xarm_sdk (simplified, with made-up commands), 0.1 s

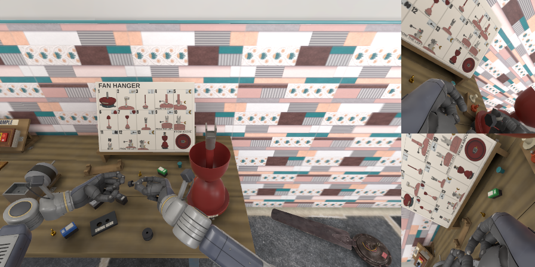R 485 194 933, 27 96 6, 82 -20 -54, 0, tips 17 37 106, 19 53 108, 7 45 63, -10 43 56, -22 42 51. L 481 245 905, -4 -99 -13, -99 3 11, 17, tips 17 -24 106, 17 -70 108, 6 -43 74, -10 -40 66, -21 -39 60. Base. Head 0 36. Camera 120 2 1379, 81 0 -59, 0 -100 0
right.set_servo_cartesian([484.7, 193.7, 933.5, -83.9, -57.0, -20.8])
right.set_gripper_position(0)
right.move_thumb(17.5, 36.7, 106.0)
right.move_index(18.9, 52.9, 108.0)
right.move_middle(6.9, 44.5, 62.7)
right.move_ring(-10.1, 43.3, 55.7)
right.move_little(-22.0, 42.0, 50.8)
left.set_servo_cartesian([481.0, 244.9, 904.9, 138.4, -80.3, -50.5])
left.set_gripper_position(152)
left.move_thumb(16.9, -24.3, 106.3)
left.move_index(17.2, -69.7, 107.7)
left.move_middle(5.7, -43.4, 73.8)
left.move_ring(-10.1, -40.2, 66.1)
left.move_little(-21.1, -38.9, 59.8)
base.move(0.0, 0.0, 0.0)
head.move(0.1, 35.9)

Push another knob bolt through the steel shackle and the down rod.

right.set_servo_cartesian([484.6, 193.6, 933.6, -83.9, -57.0, -20.8])
right.move_thumb(18.3, 41.8, 103.4)
right.move_index(19.9, 47.8, 104.9)
right.move_middle(6.9, 44.0, 62.9)
right.move_ring(-10.4, 42.8, 55.8)
right.move_little(-21.6, 42.0, 50.7)
left.set_servo_cartesian([478.7, 229.3, 911.7, 121.4, -75.8, -33.8])
left.set_gripper_position(154)
left.move_thumb(17.1, -23.8, 106.3)
left.move_index(17.2, -69.7, 107.6)
left.move_middle(5.7, -43.5, 73.7)
left.move_ring(-10.4, -40.3, 66.0)
left.move_little(-21.2, -39.0, 59.4)
base.move(0.1, -0.1, 0.0)
